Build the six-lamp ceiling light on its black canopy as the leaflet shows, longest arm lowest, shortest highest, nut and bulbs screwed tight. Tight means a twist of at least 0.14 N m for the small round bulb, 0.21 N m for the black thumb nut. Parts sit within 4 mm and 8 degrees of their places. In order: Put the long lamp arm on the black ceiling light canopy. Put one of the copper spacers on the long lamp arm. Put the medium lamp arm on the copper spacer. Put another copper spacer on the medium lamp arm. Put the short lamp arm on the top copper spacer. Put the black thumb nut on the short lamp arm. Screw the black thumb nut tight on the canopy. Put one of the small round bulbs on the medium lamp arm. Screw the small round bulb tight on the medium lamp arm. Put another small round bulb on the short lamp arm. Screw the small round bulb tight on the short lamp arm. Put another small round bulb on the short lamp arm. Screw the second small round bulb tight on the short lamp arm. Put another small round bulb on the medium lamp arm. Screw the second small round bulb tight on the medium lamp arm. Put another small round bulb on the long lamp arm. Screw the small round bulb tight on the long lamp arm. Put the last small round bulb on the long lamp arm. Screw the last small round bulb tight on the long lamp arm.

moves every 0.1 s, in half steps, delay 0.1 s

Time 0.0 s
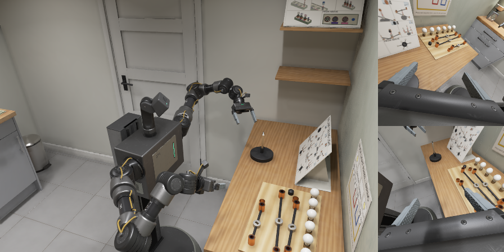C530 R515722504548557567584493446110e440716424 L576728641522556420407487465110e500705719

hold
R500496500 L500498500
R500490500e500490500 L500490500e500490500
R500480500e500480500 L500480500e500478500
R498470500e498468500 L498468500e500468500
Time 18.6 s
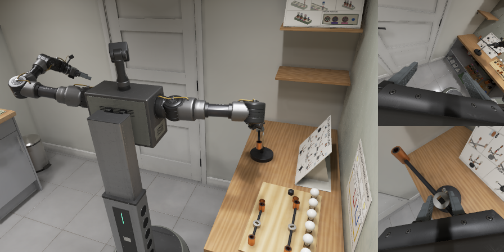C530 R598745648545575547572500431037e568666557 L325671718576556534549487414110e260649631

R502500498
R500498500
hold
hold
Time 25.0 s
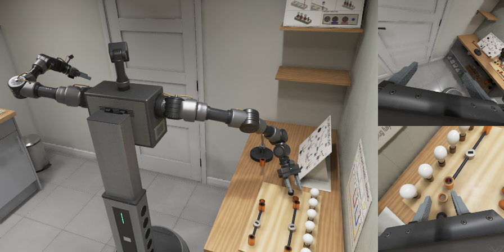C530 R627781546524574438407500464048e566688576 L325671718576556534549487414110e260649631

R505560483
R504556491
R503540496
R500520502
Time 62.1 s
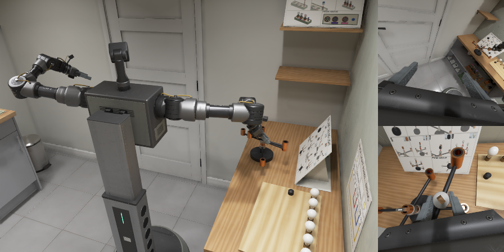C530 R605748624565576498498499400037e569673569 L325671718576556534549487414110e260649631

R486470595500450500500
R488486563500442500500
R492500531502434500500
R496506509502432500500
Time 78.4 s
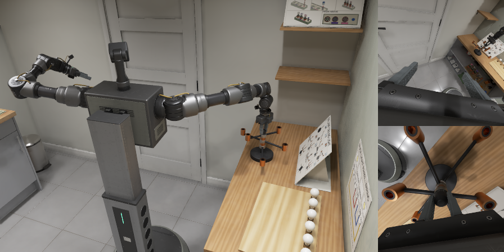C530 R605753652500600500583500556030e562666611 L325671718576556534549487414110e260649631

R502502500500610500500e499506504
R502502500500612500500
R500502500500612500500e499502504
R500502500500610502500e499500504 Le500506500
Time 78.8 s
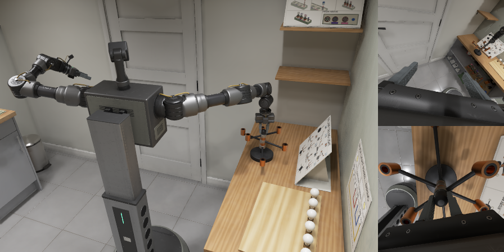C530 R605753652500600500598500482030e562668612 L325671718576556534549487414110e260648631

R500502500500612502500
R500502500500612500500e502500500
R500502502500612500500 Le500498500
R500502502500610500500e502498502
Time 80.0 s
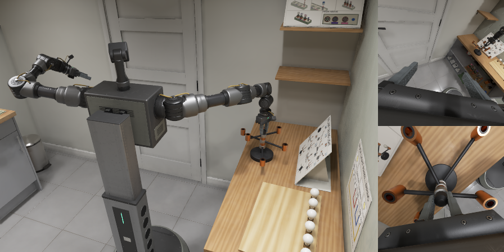C530 R605754652500600500413500450030e562668612 L325671718576556534549487414110e260649631

R499502504500612500500e500496502
R499502504500612500500
R499502504500614500500e500500502
R501502504500612500500
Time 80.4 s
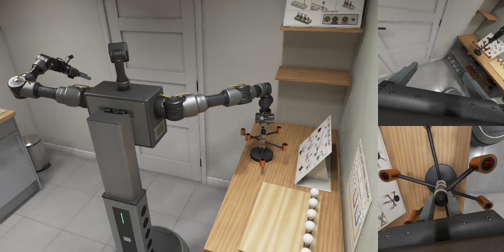C530 R605754652500600500404500530030e562668612 L325671718576556534549487414110e260649631

R502502502502610500500e502498498
R502502502500610500500
R502502502500610500500e500498500
R502502502500608500500
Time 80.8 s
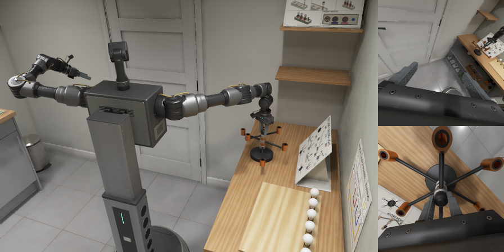C530 R605754652500600499456500590030e561668613 L325671718576556534549487414110e260648631

R502502502500582500500
R502502502500554498500
R502502502500526498500
hold
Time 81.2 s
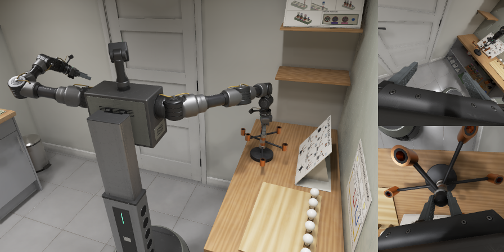C530 R605754652500600500515500599030e562669613 L325671718576556534549487414110e260649631

hold
R502502502500500500510
hold
hold
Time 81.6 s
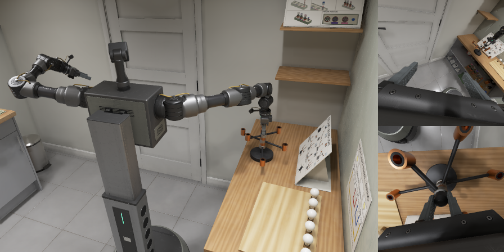C530 R605754652500600499519500598030e561669613 L325671718576556534549487414110e260649631

hold
R500500500500494500500
R500498500502468500500
R500498498502436500500
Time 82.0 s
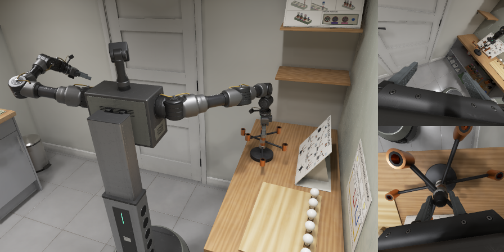C530 R605754652500600499517500598040e561670613 L325671718576556534549487414110e260649631

R500500498500408500500
R500500498500390500500e503482496
R500500500500384500500
R500500498500382500500
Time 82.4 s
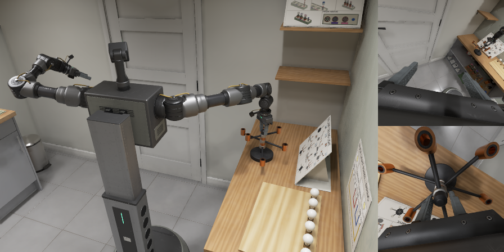C530 R605754652500600500457500590040e562667612 L325671718576556534549487414110e260649631

R500500500500380500500
R500500500500380500500
R500500500500382500500e498494502
R500500500500380498500e503500496
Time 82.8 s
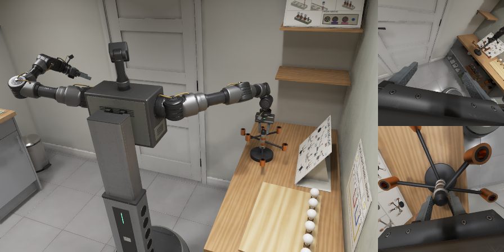C530 R605754652499600500403499526040e562664612 L325671718576556534549487414110e260649631

R500500500500380498500
R500500500500380500500e498500502
R500500500500380500500
R500498500500382500500e502502500
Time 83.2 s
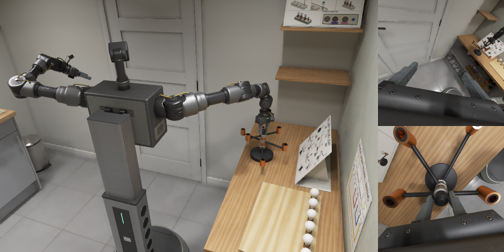C530 R605754652500600500418500442040e562664612 L325671718576556534549487414110e260649631

R500498500500382500500
R500500498500382500500e502504502
R500500500502382500500
R500502498500382500500e498504500
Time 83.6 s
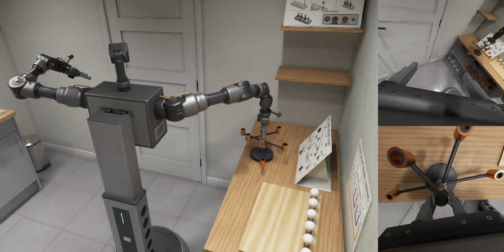C530 R605754652500600500493500400040e562664612 L325671718576556534549487414110e260649631

R500500500500382498500e499506496
R500500500500382500500
R500500500500382500500e500496502
R500500500502382500500e500500498
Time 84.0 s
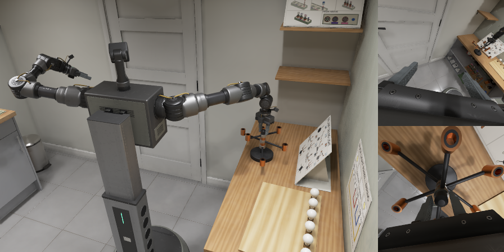C530 R605754652500600500571500430040e562664612 L325671718576556534549487414110e260649631

R500500500502382500500e502502498
R500500500500380500500e500502498
R500500500500378498500e500502500 Le500502498
R500498500500388500500
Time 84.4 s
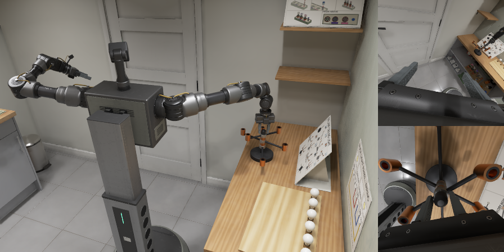C530 R605754652500600500600500510040e562664612 L325671718576556534549487414110e260649631

R500498500500416500500
R498502498500448500482
R500498500500474500500
hold
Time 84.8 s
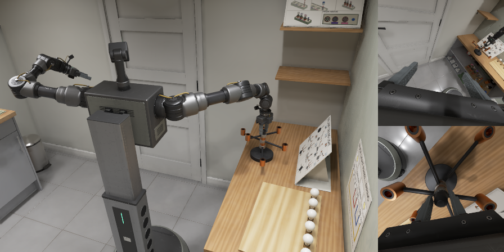C530 R605754652500600500575500567036e562663612 L325671718576556534549487414110e260649631

R502500500
hold
hold
R502500500500532500500
R502500500500566500500
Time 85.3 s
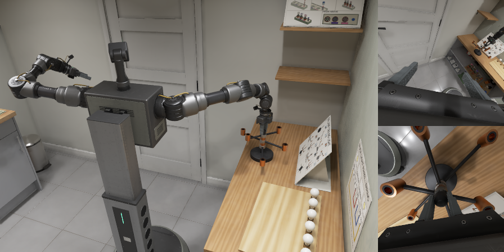C530 R605754652500600500572500570030e562663612 L325671718576556534549487414110e260649631

R502500500500592500500
R502500498500610500500
R502500498500616500500
R500500498500620500500
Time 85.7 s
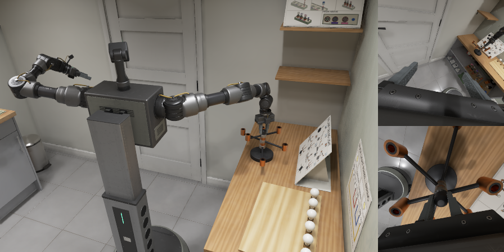C530 R605754652500600500599500516030e562665612 L325671718576556534549487414110e260649631

R500500498500618500500
R500500498500618500500e500510500
R500500498500618500500e500504500
R500500498500616500500e500498498
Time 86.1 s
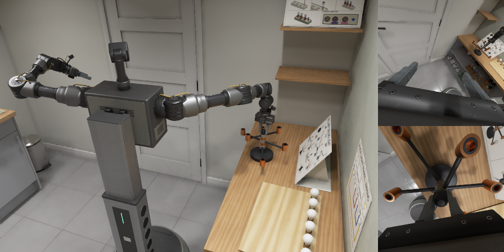C530 R605754652500600500576500435030e562668612 L325671718576556534549487414110e260649631

R498500500500616500500e501496496
R498500500500616500500
R498500500500618500500e498502498
R498500500502616500500e503498496
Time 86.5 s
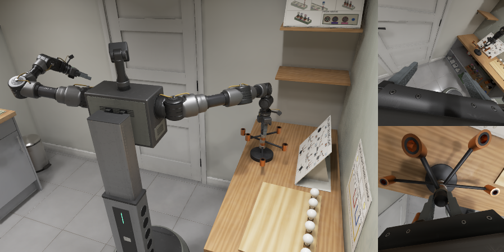C530 R605754652500600500501500400030e562668612 L325671718576556534549487414110e260649631

R498500500502616500500e501498496 Le502500498
R500500500502618502500e500500500
R500500500502618500500e502500498
R500500502500618500500e500498498 Le498500500
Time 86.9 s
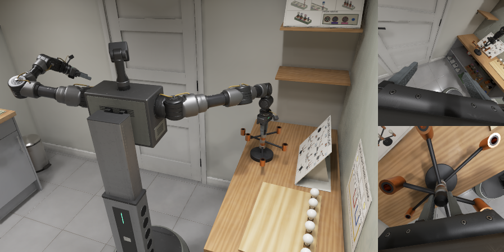C530 R605754652500600500425500434030e562668612 L325671718576556534549487414110e260649631

R500500502500618500500
R500500502500616500500e500504502
R500500502500616500500e500496500
R502500502502616500500e502496498
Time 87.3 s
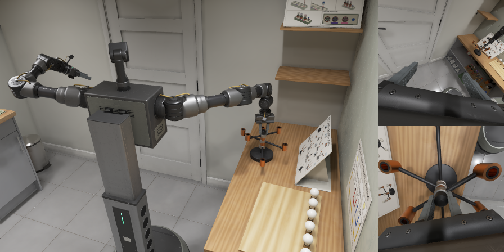C530 R605754652500600500401500514030e562669612 L325671718576556534549487414110e260649631

R502500502502616500500e502498498
R502500500502618500500
R502500500502618500500e502502498
R502500500502614500500
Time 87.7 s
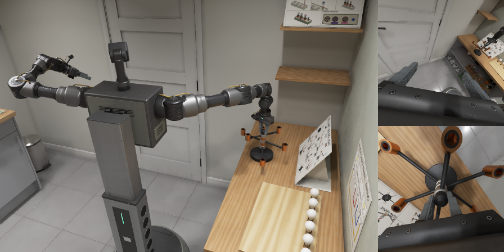C530 R605754652500600500445500584030e562669612 L325671718576556534549487414110e260649631

R502500500502586500500
R502500500502554500500
R502500500502526500500
hold
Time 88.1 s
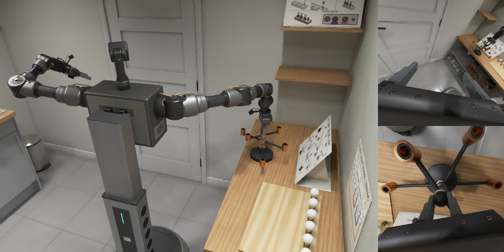C530 R605754652500600500505500600030e562670612 L325671718576556534549487414110e260648631

hold
R502500500502500500510
hold
hold
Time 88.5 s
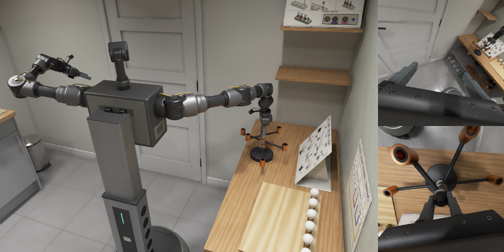C530 R605754652500600500509500600030e562670613 L325671718576556534549487414110e260648631

hold
R500500500500494500500
R500500500500468500500
R500500500500438500500
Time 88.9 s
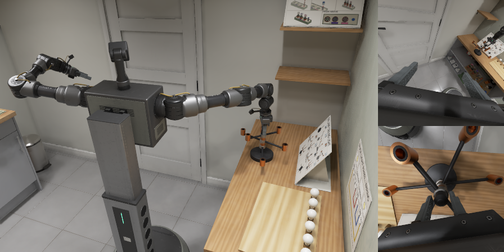C530 R605754652500600500508500600040e562670612 L325671718576556534549487414110e260648631

R500500500500410500500e503484494
R500500500500392500500
R500498500500386500500
R500498500500384500500
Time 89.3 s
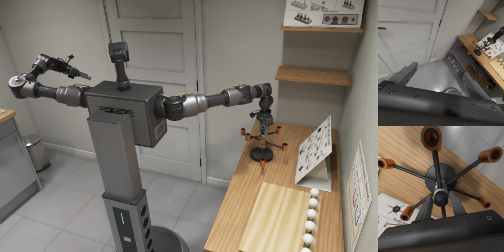C530 R605754652500600500451500587040e562668612 L325671718576556534549487414110e260649631

R500500500500382500500
R500500500500384500500
R500500500502386498500
R500500500502382498500e505496493
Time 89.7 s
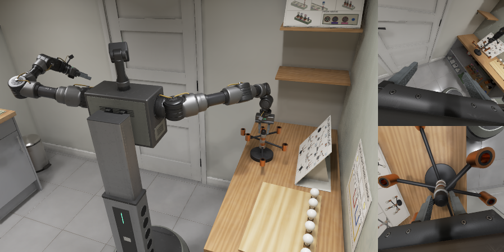C530 R605754652500600500402500520040e562665612 L325671718576556534549487414110e260649631

R500500498500382498500
R500500498498384500500e499500506
R500500500500384500500e501504504
R500498502500384498500
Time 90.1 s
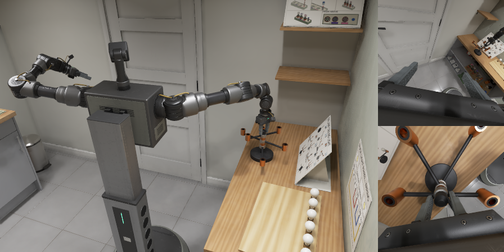C530 R605754652500600500421500439040e562664611 L325671718576556534549487414110e260649631

R500500500500384498500e500500498
R500502498500384500500
R500500498500384500500e502504502
R500498500500382498500
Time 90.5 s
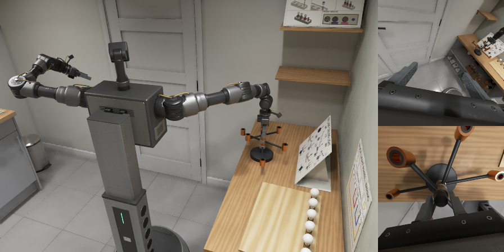C530 R605754652500600500493500400040e562664611 L325671718576556534549487414110e260648631

R500500500500384498500e503504496
R500500500500382500500
R500500498500382500500e502506502
R500500500500382500500
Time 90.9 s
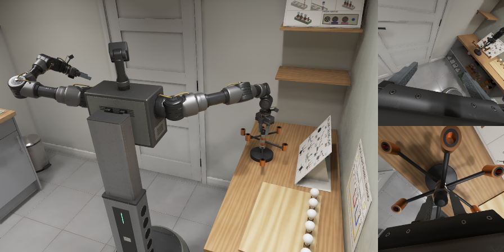C530 R605754652500600500571500429040e562664611 L325671718576556534549487414110e260648631

R500500500500384500500e500498500
R500500502500384500500e500500498 Le498502502
R500498500500384498500e501504496
R500498500500388500500
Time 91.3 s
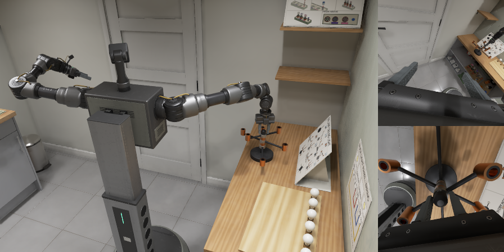C530 R605754652500600500600500508040e562664611 L325671718576556534549487414110e260650631

R500502498500414500500
R500500500500446500482
R500500500500476500500
R498500500500492500500
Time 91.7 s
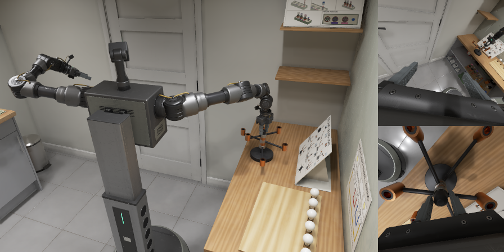C530 R605754652500600500576500565037e562663611 L325671718576556534549487414110e260648631

hold
hold
hold
R500500502500532500500
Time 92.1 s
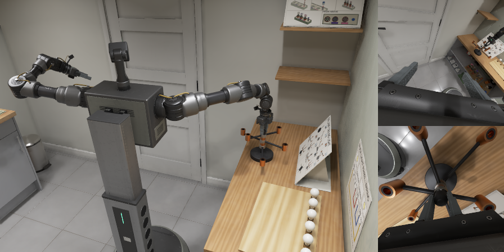C530 R605754652500600500574500568030e562663611 L325671718576556534549487414110e260648631

R500500502500564500500
R498500502502590500500
R498500502502608500500
R498500502500616500500
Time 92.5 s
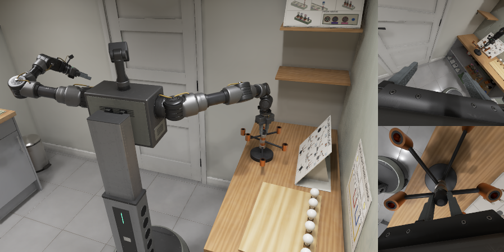C530 R605754652500600500594500533030e562665611 L325671718576556534549487414110e260648631

R498500502500618500500
R498500502500616500500
R500500502500618502500e497508506
R500500502502618502500 Le500502500
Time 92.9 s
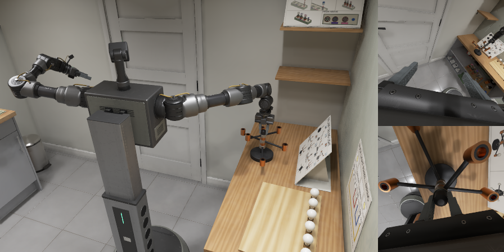C530 R605754652500600500588500452030e562668611 L325671718576556534549487414110e260648631

R500500502502618500500e502500498
R500500502500618500500
R500500502500618500500e500500502
R500500502500616500500
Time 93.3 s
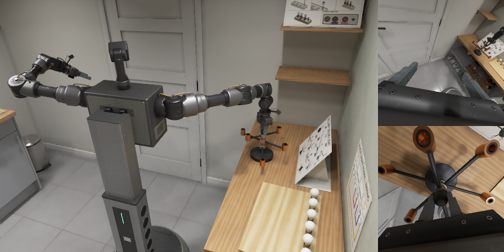C530 R605754652500600500520500402030e562669612 L325671718576556534549487414110e260648631

R500500502500616500500e498498498
R500500500502618500500
R500500500502616500500e503498496
R500500500502618502500e500498500
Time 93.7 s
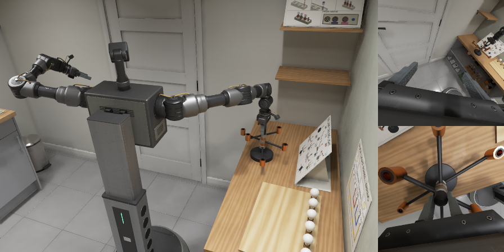C530 R605754652500600500440500420030e562669611 L325671718576556534549487414110e260648631

R500500500500618502500e500496500
R498500500500616500500 Le500504500
R498500500500616502500
R498500500500616502500e495502505
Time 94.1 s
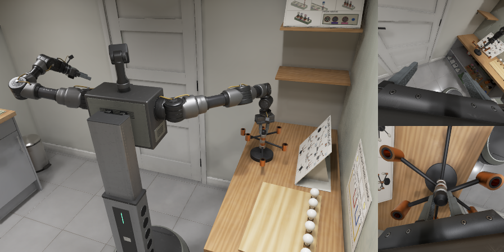C530 R605754652501600500400501494030e562668611 L325671718576556534549487414110e260650631

R498500500500616500500e500500500
R498500500500618500500e500498498
R496500499500618502500
R496500499500618502500e498502500
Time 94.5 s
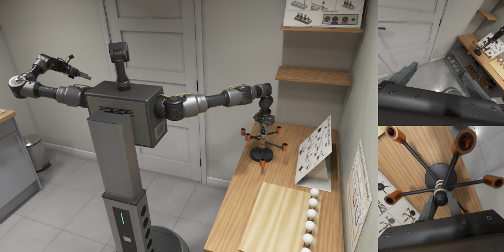C530 R605755652500600500429500571030e562668612 L325671718576556534549487414110e260648631

R496500499502612502500
R496500499502584500500
R496500501500554502500
R496500501500526502500
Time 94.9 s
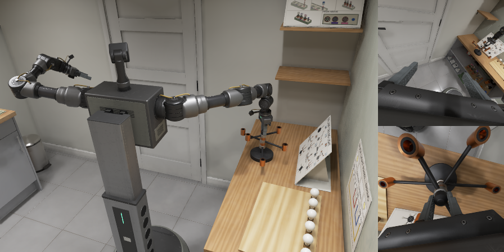C530 R605755652501600500498500600030e562669611 L325671718576556534549487414110e260649631

hold
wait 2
R498498500500500500500
hold
hold
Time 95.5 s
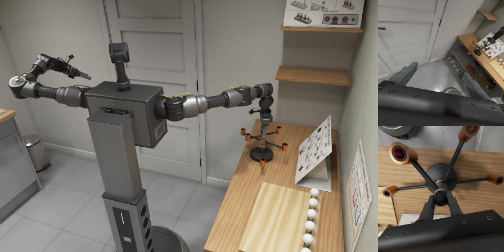C530 R605755652500600500510500599030e562670612 L325671718576556534549487414110e260649631

hold
R498498500500500500510
hold
hold
R500500500500498500500
